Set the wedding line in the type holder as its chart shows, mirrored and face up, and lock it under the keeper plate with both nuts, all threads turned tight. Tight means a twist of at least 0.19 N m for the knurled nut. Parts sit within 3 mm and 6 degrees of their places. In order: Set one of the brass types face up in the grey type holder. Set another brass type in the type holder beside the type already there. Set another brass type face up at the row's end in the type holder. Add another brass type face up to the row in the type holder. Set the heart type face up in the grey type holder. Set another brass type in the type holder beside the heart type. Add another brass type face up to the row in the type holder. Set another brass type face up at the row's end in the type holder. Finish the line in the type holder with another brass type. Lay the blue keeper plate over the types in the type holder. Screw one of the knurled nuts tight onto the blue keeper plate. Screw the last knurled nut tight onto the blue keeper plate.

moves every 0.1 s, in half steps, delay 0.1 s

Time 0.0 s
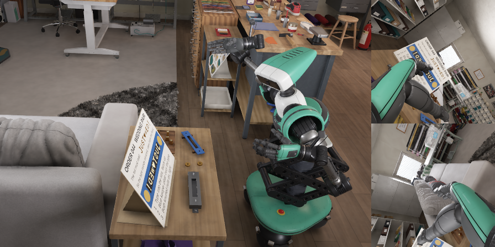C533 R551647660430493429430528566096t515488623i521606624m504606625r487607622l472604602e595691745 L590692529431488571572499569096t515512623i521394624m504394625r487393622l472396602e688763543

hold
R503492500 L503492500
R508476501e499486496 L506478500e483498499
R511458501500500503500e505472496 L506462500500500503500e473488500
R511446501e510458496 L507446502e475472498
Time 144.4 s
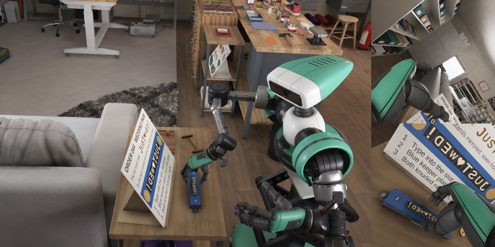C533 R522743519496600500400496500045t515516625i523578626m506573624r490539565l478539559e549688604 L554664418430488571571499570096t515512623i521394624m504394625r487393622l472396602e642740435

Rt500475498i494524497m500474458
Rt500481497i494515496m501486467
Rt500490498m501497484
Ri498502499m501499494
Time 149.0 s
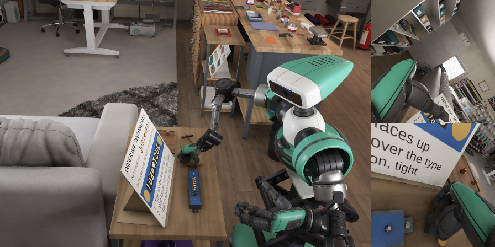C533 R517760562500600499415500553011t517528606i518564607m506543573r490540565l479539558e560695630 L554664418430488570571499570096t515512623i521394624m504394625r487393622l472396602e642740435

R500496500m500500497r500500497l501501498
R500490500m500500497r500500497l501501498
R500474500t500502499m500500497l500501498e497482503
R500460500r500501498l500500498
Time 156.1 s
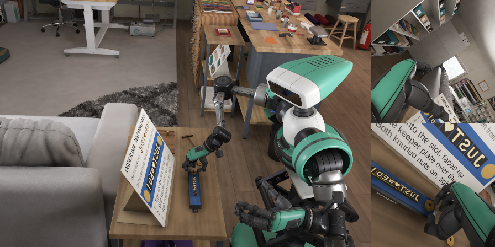C533 R522752543500600499400500499012t518528606i517566608m506543574r490541566l478539560e558691627 L554664419430488571571499570096t515512623i521394624m504394625r487393622l472396602e642740435

R493498474i500501500e487500477
R498500467
R494500466t505503499
R510500478t505503499
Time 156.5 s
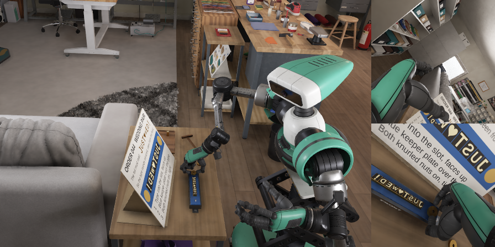C533 R521752538501600499400501499015t515525607i518566608m506544574r490541566l478539560e556691624 L555664419430488571571499570096t515512623i521394624m504394625r487393622l472396602e642740435

R529502493t503504498
R526500512t501502499
R507498526t499500500
R502500536
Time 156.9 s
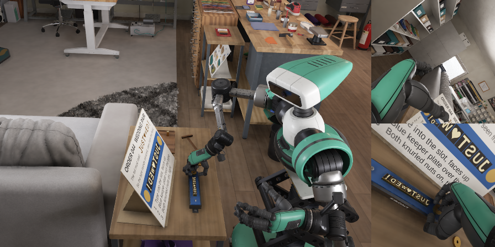C533 R524752537500600499400500499013t519529606i518570609m506544574r490541566l478539560e555691622 L554664418430488570571499570096t515512623i521394624m504394625r487393622l472396602e642740434

R509502535i500495499e515492529
R508502522t499499500i500494498
R507500508i500494498
Ri501495498
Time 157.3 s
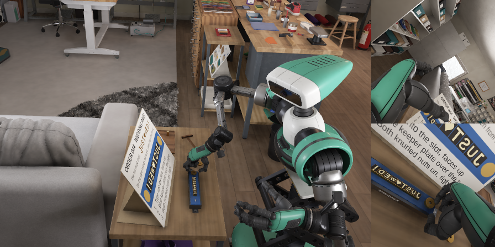C533 R525752543500600499400500500013t518528606i517568608m506544574r490541566l478539560e558690628 L554664419430488571571499570096t515512623i521394624m504394625r487393622l472396602e642740435

hold
R499498498i501495498
R479498497
R461498495
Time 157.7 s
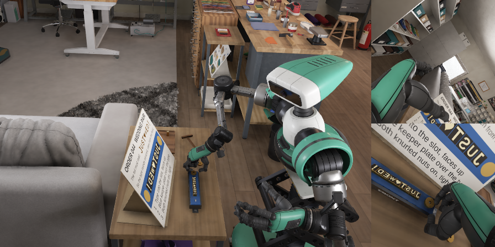C533 R524752543500600500400500500012t517528606i517566607m506544574r490541566l478539560e558690628 L554664418430488571571499570096t515512623i521394624m504394625r487393622l472396602e642740435

R474498486
R495500476i499502501
R497500466t503502499i499503501
R495500464t506503499
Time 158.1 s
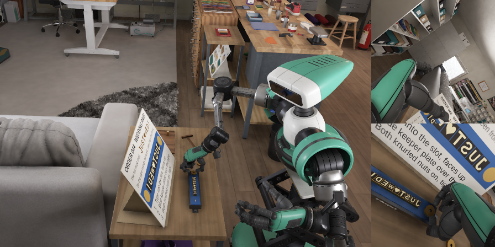C533 R521752540501600500400501499013t513526607i518564607m506544574r490541566l478539560e557691625 L555664419430488571571499570096t515512623i521394624m504394625r487393622l472396602e642740435

R510502478
R527502495t504504497e497498497
R525500513t501501499e505494512
R507498526t499500500e510494523
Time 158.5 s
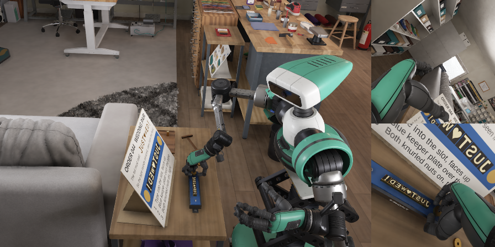C533 R524752536500600499400500499011t519529606i517567608m506544574r490541566l478539560e555691622 L554664418430489570571499570096t515512623i521394624m504394625r487393622l472396602e642740435

R503500534t498499501
R506502534
R486500520i501495499
R467500505i501495499
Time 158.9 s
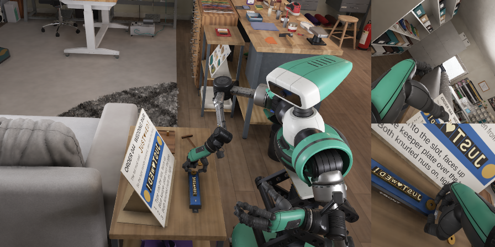C533 R524752543500600500400500499013t518528607i517568608m506544574r490541566l478539560e557691627 L554664418430488571571499570096t515512623i521394624m504394625r487393622l472396602e642740434

R473498487i500498500
R495500476i499500500
R498500467i500501500
R495500464t506503498i500501500e485498468
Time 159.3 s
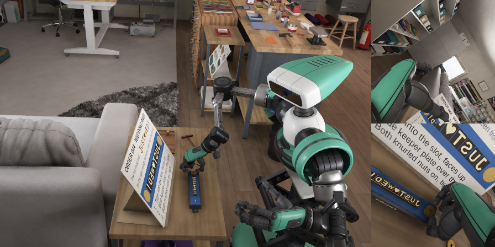C533 R521752541501600500400501499014t513526608i517565608m506544574r490541566l478539560e557691626 L554664419430488571571499570096t515512623i521394624m504394625r487393622l472396602e642740435

R511500477e490496480
R530500495t504505497
R526500514t501502499
R507496526t499500500
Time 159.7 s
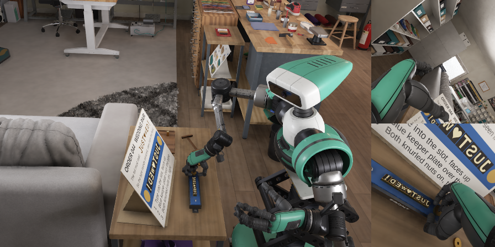C533 R524752536500600499400500499012t519529606i517568608m506544574r490541566l479539560e554691622 L554664418430488570571499570096t515512623i521394624m504394625r487393622l472396602e642741434

R503500534t498499501
R505500533i500495498
R486500520i500494498
R466500503i501494498
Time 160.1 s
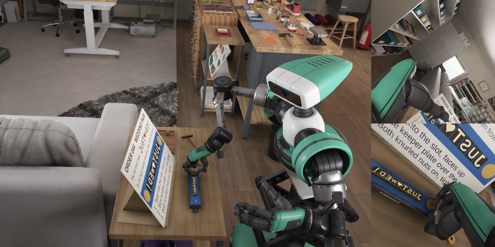C533 R524752543500600500400500499013t518528606i517568608m506544574r490541566l478539560e557691627 L554664418430488571571499570096t515512623i521394624m504394625r487393622l472396602e642740434

R473500487i500498500
R495500476i500501500e487496477
R498500467e485496471
R494500466t506503498i500501500
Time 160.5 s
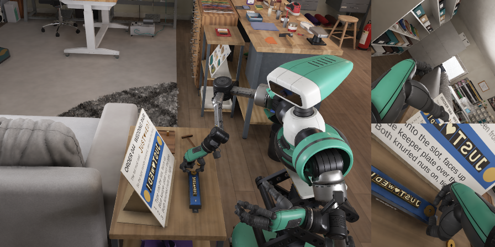C533 R521752540501600500400501499014t513526608i518565607m506544574r490541566l478539560e556691625 L554664419430488571571499570096t515512623i521394624m504394625r487393622l472396602e642740435

R510500478
R529500493t504504497
R526500512t501501499
R507500526t499500500
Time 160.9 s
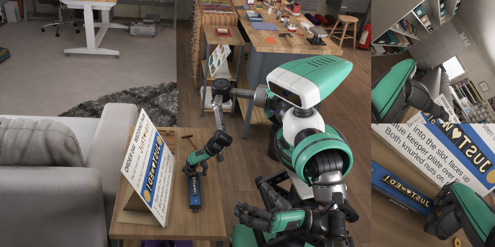C533 R524752536500600499400500499012t519529606i518567608m506544574r490541566l479539560e554691622 L554664418430488570571499570096t515512623i521394624m504394625r487393622l472396602e642740435

R502502536t498499501
R505502536i500496499
R487502522i500495499e509492516
R466502503i500495499
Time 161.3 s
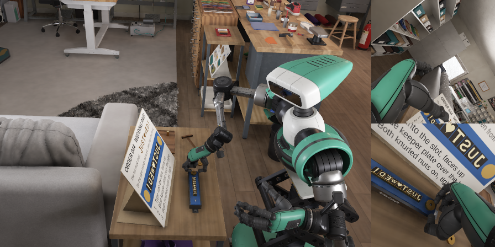C533 R524752543500600500400500499013t517528606i517568608m506544574r490541566l478539560e557691627 L554664418430488571571499570096t515512623i521394624m504394625r487393622l472396602e642740435

R473498487i500498500
R496500474i500501500
R498498467i500501500
R495500464t506503499
